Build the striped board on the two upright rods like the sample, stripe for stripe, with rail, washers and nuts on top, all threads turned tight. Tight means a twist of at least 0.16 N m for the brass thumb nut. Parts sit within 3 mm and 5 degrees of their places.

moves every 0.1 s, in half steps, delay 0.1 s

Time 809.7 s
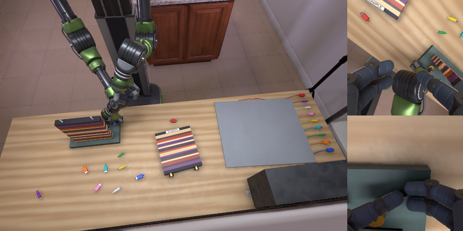C562 R411764374494600499598506521002t500489629i512508630m488508630e388667441 L450683366500600500426500433031t500525645i512476647m488477646e464675450

R499480504
R497472503
R495460503501498498500
R495444503
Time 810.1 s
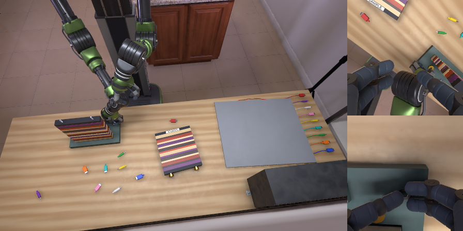C562 R412761375495600499598505521002t500490629i512509630m488508630e386669443 L450683366500600500426500433031t500525645i512476647m488477646e464675450

R493420502501496498500
R489394501501492498500
R485376501501490498500
R485364501501488498500
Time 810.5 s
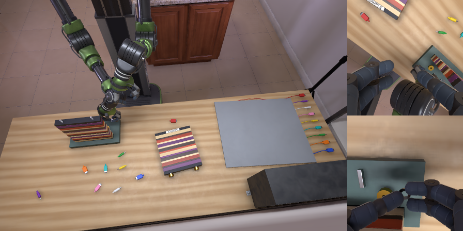C562 R411749374496600499597504523002t500490629i512509630m488508630e382674449 L450683366500600500426500433031t500525645i512476647m488477646e464675450

R485362501501488498500
R483360501501488498500
R483360501503488499500
R483360501503486499500
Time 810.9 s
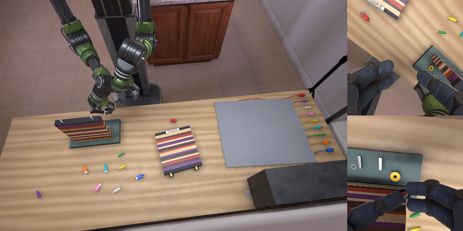C562 R408726374498600499595503530002t500490629i512509630m488508630e378677452 L450683367500600500426500433031t500525645i512476647m488477646e464675450

R486366485503486499500
R488378460501486498500
R494406430501488498500
R498444404501492498500
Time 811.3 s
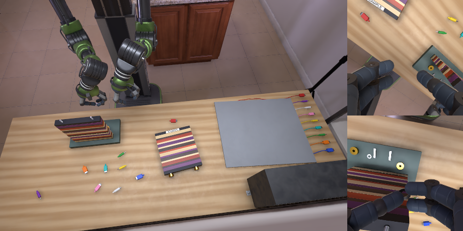C562 R406703372499600500593501538002t500490629i512509630m488508630e379675448 L450683367500600500426500433031t500525645i512476647m488477646e464675450

R502476399501494498500
R504494413501496498500
R503498442
R501498473498498499500
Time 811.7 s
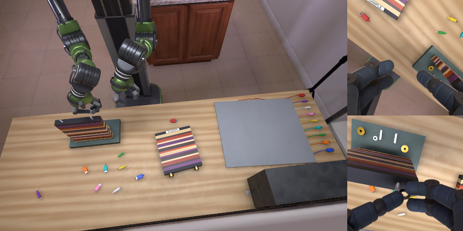C562 R406696355500600501591500542002t500490629i512509630m488508630e383666435 L450683366500600500426500433031t500525645i512476647m488477646e464675450

hold
hold
hold
hold
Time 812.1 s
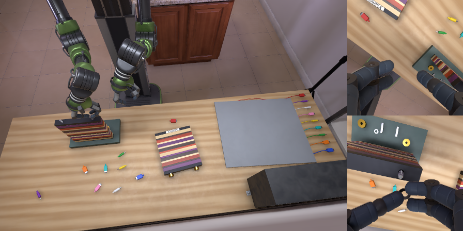C562 R406696351500600500590500543002t500490629i512509630m488508630e383664433 L450683367500600500426500433031t500525645i512476647m488477646e464675450

hold
hold
R491512508500500506500
R487524515497500514500
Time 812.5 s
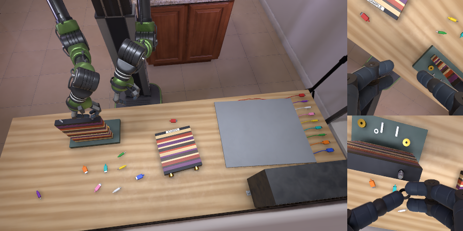C562 R406696351500600500590500543002t500490629i512509630m488508630e383664433 L450683366500600500426500433031t500525645i512476647m488477646e464675450

R485532518497500514500
R487528515498500512500
R491524508
R496520505
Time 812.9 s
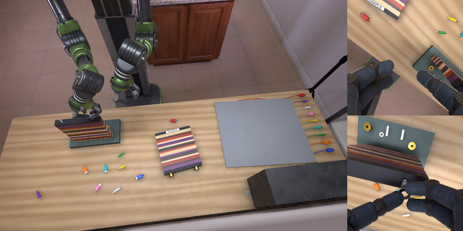C562 R404701353492600499590508543002t500490629i512509630m488508630e383666436 L450683367500600500426500433031t500525645i512476647m488477646e464675450

R499514504
hold
hold
R499498502
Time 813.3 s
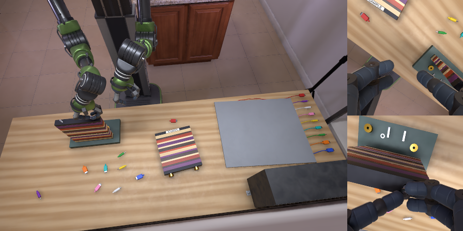C562 R404704354491600499590508543002t500490629i512509630m488508631e383666436 L450683366500600500426500433031t500525645i512476647m488477646e464675450

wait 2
Rt500502499i500499499m500499499
Rt500500499i500499500m500499500
Rt500498500i500502500m500502500
Rt500497500i500503500m500503500
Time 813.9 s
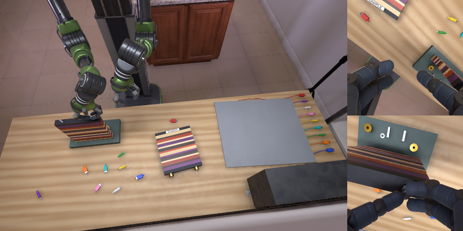C562 R404704354491600499590508543002t500489629i512509630m488509631e383666436 L450683366500600500426500433031t500525645i512476647m488477646e464675450

Rt500495500i500505500m500505500
Rt500490500i500511500m500511500
Rm500510500
hold
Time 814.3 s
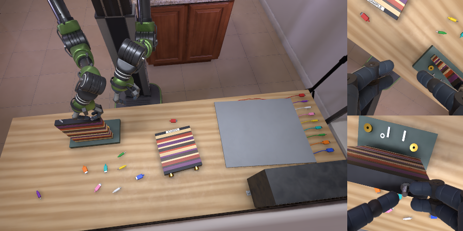C562 R404704354491600499590508543017t500482629i512516630m488516631e383666436 L450683366500600500426500433031t500525645i512476647m488477646e464675450

hold
hold
R499486504
R499462504
R490450522496504499500
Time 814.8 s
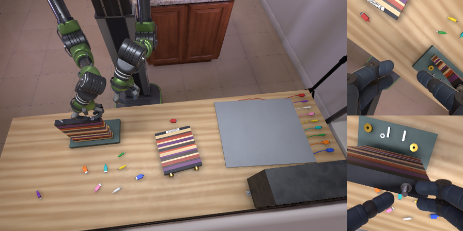C562 R404703354491600499590508543026t500478629i512521630m488521631e383666436 L450683366500600500426500433031t500525645i512476647m488477646e464675450

R477454556496510494500
R459488577491520489500
R447534577487530483500
R439580556485536480500
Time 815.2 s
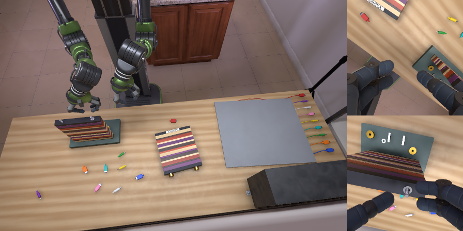C562 R401697360494600497592506538026t500478629i512521630m488521631e381670441 L450683366500600500426500433031t500525645i512476647m488477646e464675450

R440612528484538478500
R442626508484538478500
R445632501484538478500
R448632499484538478500
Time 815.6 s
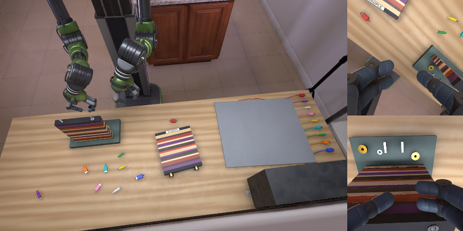C562 R391713367505599487599497516026t500478629i512521630m488521631e371679453 L450683367500600500426500433031t500525645i512476647m488477646e464675450

R449632500484538478500
R451628501484534480500
R455626502485530482500
R464610501488524485500
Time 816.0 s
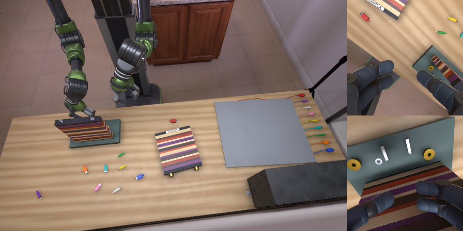C562 R382736366514596476599484495026t500478629i512521630m488521631e364683460 L450683366500600500426500433031t500525645i512476647m488477646e464675450

R474590502492516491500
R485558501496510494500
R493530502
R497510501498502499500
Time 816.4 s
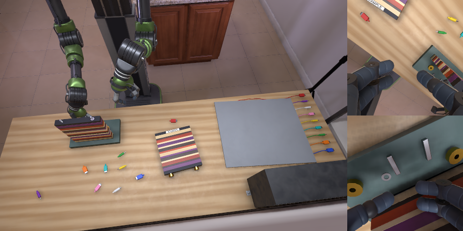C562 R377753365517594469596477485026t500478629i512521630m488521631e361684462 L450683366500600500426500433031t500525645i512476647m488477646e464675450

hold
hold
hold
R499510502500482500500
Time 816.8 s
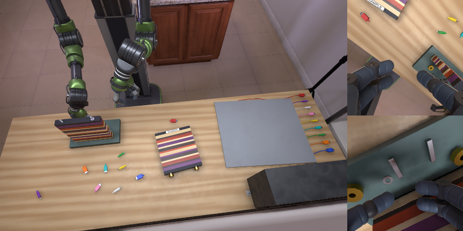C562 R377755365517593469596477484026t500478629i512521630m488521631e361684462 L450683366500600500426500433031t500525645i512476647m488477646e464675450

R497524501500466500500
R497534501500458500500
R497534501500462500500
R499526502498474499500
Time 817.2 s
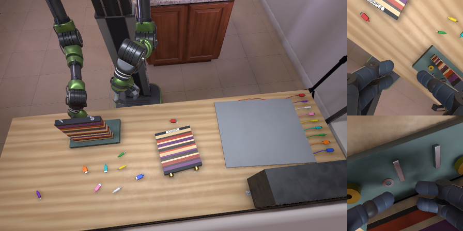C562 R377758365522593472597477499026t500478629i512521630m488521631e361684463 L450683366500600500426500433031t500525645i512476647m488477646e464675450

R499520502
R499512502
R499504504
R497500509
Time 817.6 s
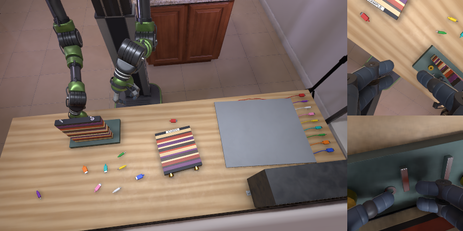C562 R377762365525593474597476510025t500478629i512521630m488521631e360684463 L450683366500600500426500433031t500525645i512476647m488477646e464675450

R494500517t500499501
R494500523
R494498525
R493500527t500499501
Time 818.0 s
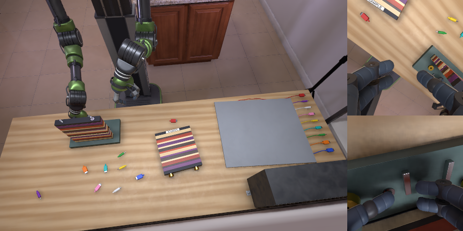C562 R376762367525593474597477510026t500478629i512521630m488521631e360684465 L450683366500600500426500433031t500525645i512476647m488477646e464675450

R494500523
R496500518
hold
R499494504
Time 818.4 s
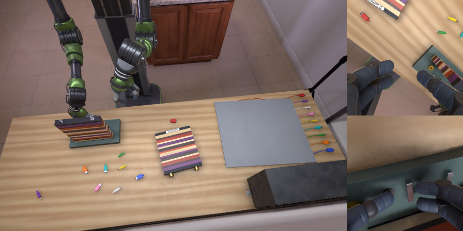C562 R375762371525593474597477510026t500478629i512521630m488521631e359685469 L450683367500600500426500433031t500525645i512476647m488477646e464675450

R499486502499498502500
R497474501501486504500
R497468503499472508500
R495472503499454515500
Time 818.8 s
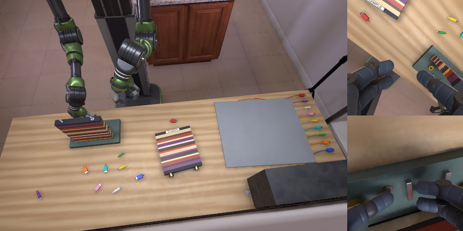C562 R375760371525593474597478512026t500478630i512521630m488521631e358686470 L450683366500600500426500433031t500525645i512476647m488477646e464675450

R492484504500440519500
R492492504499430523500
R492494504499424523500
R492496504498424525500
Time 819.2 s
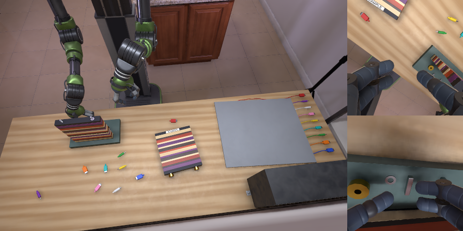C562 R374757372523596482590487542026t500477630i512521630m488521631e358686472 L450683367500600500426500433031t500525645i512476647m488477646e464675450

R492496504498424525500
R492496504499424523500
R492496504499424523500
R492496504499424523500
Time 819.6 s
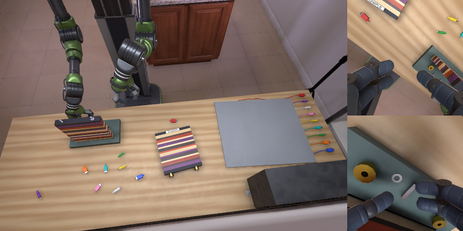C562 R373757372515598491562498578026t500477630i512521630m488521631e357687475 L450683366500600500426500433031t500525645i512476647m488477646e464675450

R492496504498426525500
R492496504499432523500
R492498504500442519500
R494498504500460513500
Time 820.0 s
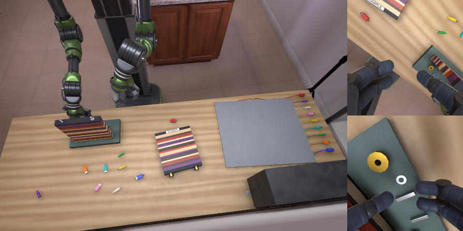C562 R371756373504600494523505597026t500477630i512521630m488521631e356687477 L450683366500600500426500433031t500525645i512476647m488477646e464675450

hold
hold
hold
hold
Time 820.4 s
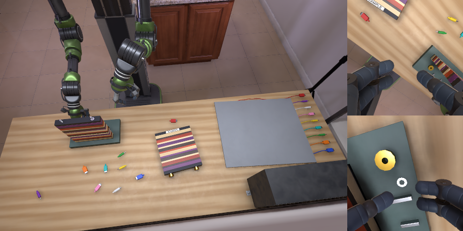C562 R370756373499600495505505600026t500477630i512521630m488521631e356687478 L450683366500600500426500433031t500525645i512476647m488477646e464675450

R499520496500510500500
R499538491501518498500
R499546491500518500500
R499538496
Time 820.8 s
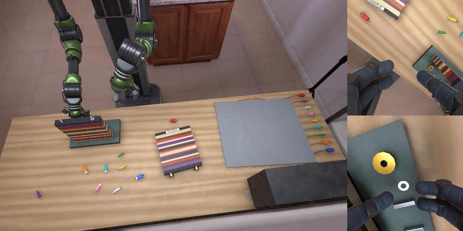C562 R370760372500600495511505599026t500477630i512521630m488521631e356687476 L450683367500600500426500433031t500525645i512476647m488477646e464675450

R500522500498504499500
R499510502
hold
hold
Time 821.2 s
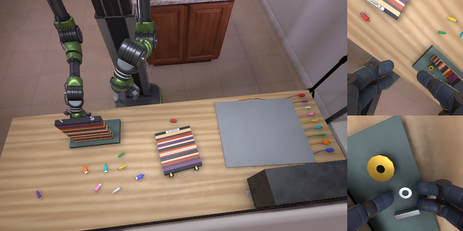C562 R370764371500600494514506599026t500478630i512521630m488521630e357686474 L450683366500600500426500433031t500525645i512476647m488477646e464675450

Rt500501500
Ri500501501
Rt500505500i500496501m500495501
Rt500505500
Rt500505500i500495500m500495500
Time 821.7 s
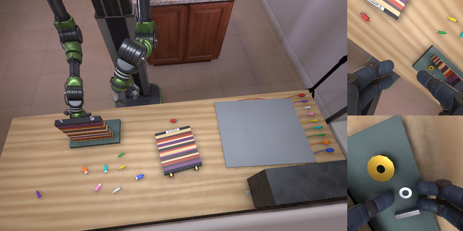C562 R370764371500600495514505599023t500480630i512520631m488520631e357686474 L450683367500600500426500433031t500525645i512476647m488477646e464675450

Rt500505500i500495500m500495500
Rt500505500i500495500m500495500
Rt500505500i500495500m500495500
Rt500505500i500495500m500495500
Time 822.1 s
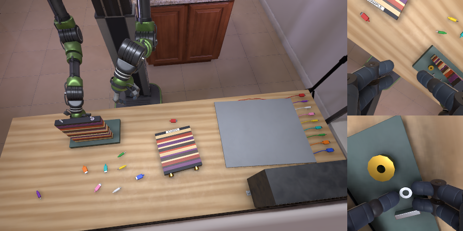C562 R370764371500600494514506599013t500485630i512515631m488515631e357686474 L450683366500600500426500433031t500525645i512476647m488477646e464675450

Rt500505500i500495500m500495500
Rt500505500i500495500m500495500
Rt500505500i500495500m500495500
Rt500505500i500495500m500495500
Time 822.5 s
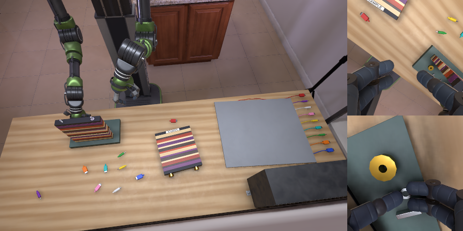C562 R370764371500600494514506599003t500489630i512509631m488509631e357686474 L450683366500600500426500433031t500525645i512476647m488477646e464675450

Rt500501499i500500499m500499499
Rt500503497i500498498m500498498
Rt500504496
R500498506
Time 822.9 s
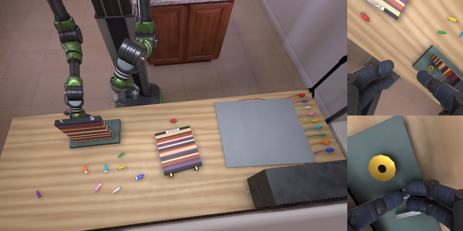C562 R370764371500600494514506599002t500489629i512508631m488508631e357686474 L450683366500600500426500433031t500525645i512476647m488477646e464675450

R500490506t500505498
R500480506
R500470506
R499456516
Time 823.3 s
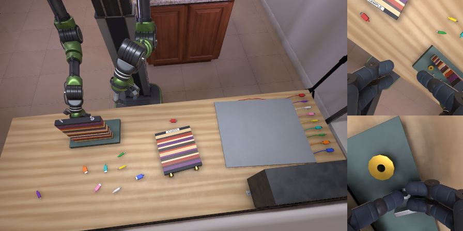C562 R370762371500600495514505599002t500490630i512509631m488508631e357687474 L450683366500600500426500433031t500525645i512476647m488477646e464675450

R497436528
R497408535502500501500
R496382530
R497362520504500499500
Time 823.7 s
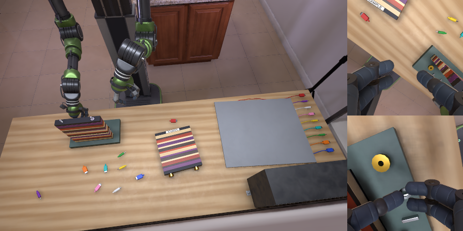C562 R370750376500600495514505599002t500490630i512509631m488509631e356687480 L450683366500600500426500433031t500525645i512476647m488477646e464675450

R499354510
R501350504504500499500
R499350502504500499500
R501350496504500499500
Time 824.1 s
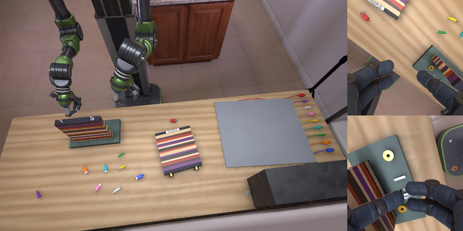C562 R369725377500600496514504599002t500490630i512509631m488509631e356687481 L450683367500600500426500433031t500525645i512476647m488477646e464675450

R502352488504500499500
R505370460
R510402421504500499500
R512440388
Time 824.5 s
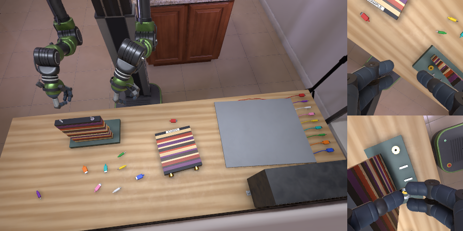C562 R370700371500600499514501599002t500490630i512509631m488509631e359684465 L450683367500600500426500433031t500525645i512476647m488477646e464675450

R515470368
R513490378
R512496401
R507498435
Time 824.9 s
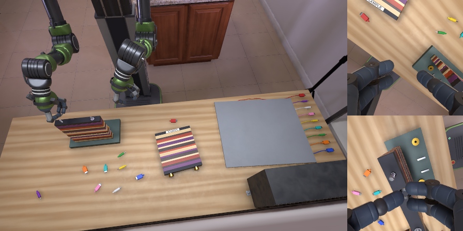C562 R372696352500600501514499599002t500490630i512509631m488509631e361678448 L450683366500600500426500433031t500525645i512476647m488477646e464675450

hold
R501498492
hold
Rt500504498i500497498m500496498
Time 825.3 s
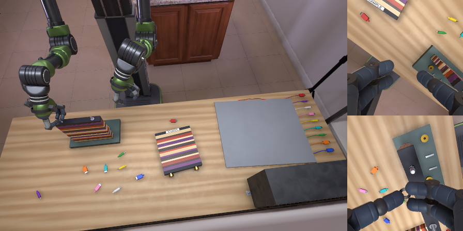C562 R373696346500600500514500599002t500490630i512509631m488509631e362675442 L450683367500600500426500433031t500525645i512476647m488477646e464675450

hold
hold
hold
R501500503
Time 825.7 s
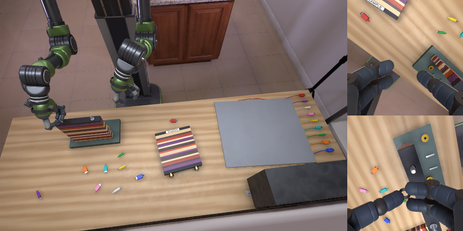C562 R373696345500600500514500599002t500490630i512509630m488508631e362675442 L450683366500600500426500433031t500525645i512476647m488477646e464675450

hold
hold
R491510514493500502500
R479520525486500504500
R475528530482500504500
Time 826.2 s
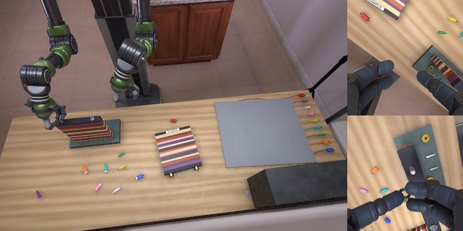C562 R373697346500600498514502599002t500490630i512509630m488508631e362675442 L450683366500600500426500433031t500525645i512476647m488477646e464675450

R478528527484500505500
R487526519489500503500
R492522510
R497514503
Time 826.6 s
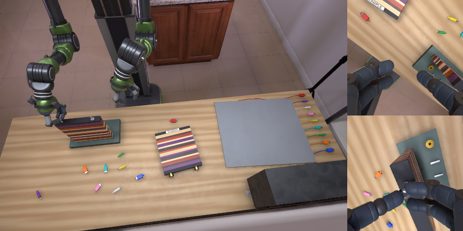C562 R369702350498599489514511598002t500490630i512509630m488508631e360680452 L450683367500600500426500433031t500525645i512476647m488477646e464675450

hold
hold
R501500503
hold
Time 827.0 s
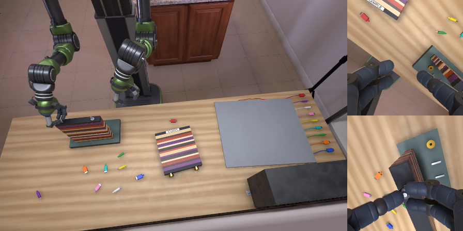C562 R369704349498599489514511598002t500490630i512509630m488508631e360681453 L450683366500600500426500433031t500525645i512476647m488477646e464675450

hold
Rt500502499i500499500m500498499
Rt500501500i500500501m500499500
Rt500498500i500502500m500502500
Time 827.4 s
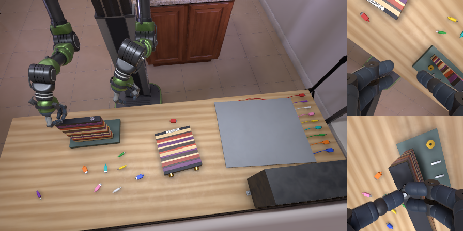C562 R369704350498599489514512598002t500490630i512509630m488508631e360681454 L450683367500600500426500433031t500525645i512476647m488477646e464675450

Rt500497500i500503500m500503500
Rt500495500i500505500m500505500
Rt500492500i500508500m500509500
hold
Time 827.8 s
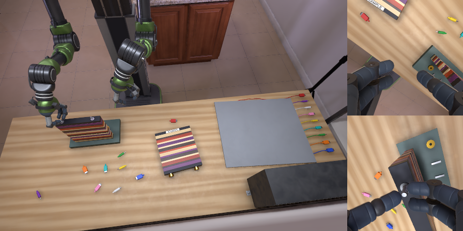C562 R369704350498599489514511598009t500486630i512512631m488511631e360681454 L450683366500600500426500433031t500525645i512476647m488477646e464675450

hold
Rt500499499
hold
R499486502
R499464504
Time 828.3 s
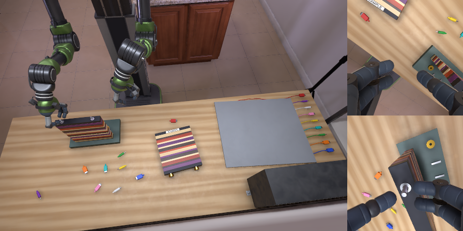C562 R369704350498599489514511598020t500481629i512518630m488518631e360681454 L450683366500600500426500433031t500525645i512476647m488477646e464675450

R499446502
R501440503
R501450503
R501470503
